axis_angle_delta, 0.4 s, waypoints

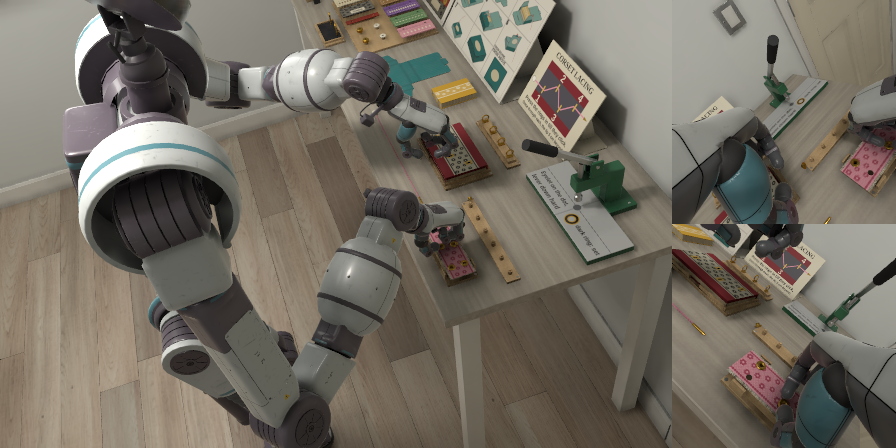R 499 -1 35, 2 0 -100, 97 24 2, 3, tips 24 39 134, 27 69 136, 9 56 79. L 538 172 150, 0 0 -100, -94 34 0, 11, tips 24 -36 134, 26 -80 135, 9 -55 92. Base. Camera 189 -1028 1293, 6 69 -72, 95 -26 -17

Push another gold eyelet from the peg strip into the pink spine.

right position: 0.1 0.2 -0.2; gripper: 0.0; thumb: 0.1 0.7 -0.3; index: 0.1 -0.7 -0.3; middle: 0.0 0.0 0.0
left position: 0.0 0.0 0.0; gripper: 1.1; thumb: 0.0 0.0 0.0; index: 0.0 0.0 0.0; middle: 0.0 0.0 0.0
base: 0.0 0.0 0.0
